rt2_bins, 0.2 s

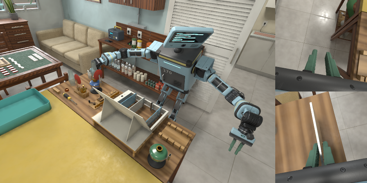R 499 -711 77, -1 -46 -89, -100 0 1, 12. L 577 662 191, 46 1 -89, 0 -100 -1, 22. Base. Camera 1344 508 942, -65 -47 -59, -63 78 7

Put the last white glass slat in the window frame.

0 128 128 128 128 128 128 255 128 128 128 128 128 128 204 128 128 128
